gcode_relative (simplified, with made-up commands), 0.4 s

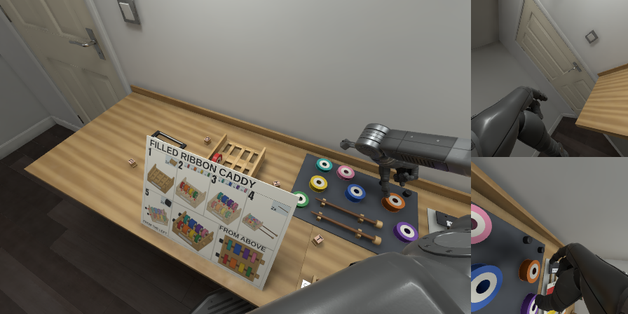R 225 -619 92, -59 -7 -80, 19 -98 -5, 44, tips 15 7 124, 15 87 125, 7 43 74, -10 40 66, -22 39 60. L 438 499 336, 57 0 -82, -82 0 -57, 72, tips 15 12 123, 15 -105 124, 6 -44 74, -10 -40 66, -22 -39 60. Base. Head -20 50. Camera 62 -27 669, 60 -22 -77, -34 -94 0

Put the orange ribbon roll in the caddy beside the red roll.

T1 G91 G1 X-12.8 Y-15.7 Z-17.5 A-2.6 B3.8 C-0.3 S43.8
T2 G91 G1 X0.3 Y-0.5 Z0.1 A0.1 B-0.1 C0.0 S71.7
